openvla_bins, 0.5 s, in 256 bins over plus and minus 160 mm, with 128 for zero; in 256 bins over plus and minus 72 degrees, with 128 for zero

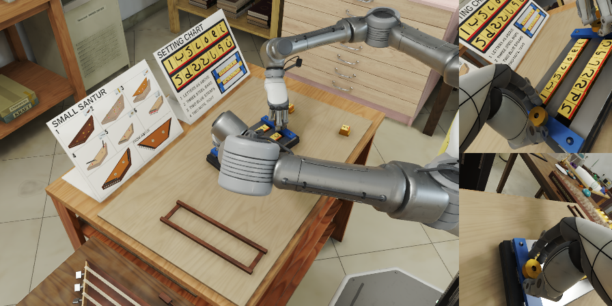R 166 -106 1467, 0 72 69, 6 69 -72, 34, tips 14 26 134, 26 76 135, 6 76 136, -11 43 71. L -3 4 1355, 5 71 71, 24 68 -69, 35, tips 14 -25 134, 25 -76 136, 6 -76 135, -11 -44 71. Base. Camera 1843, 0 -72 -70

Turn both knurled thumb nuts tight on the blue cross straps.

127 128 128 128 89 90 55 129 131 128 128 121 128 128 121 128 128 128 128 127 128 127 128 91 92 60 129 126 128 128 135 128 128 133 128 128 128 128 128 128 128
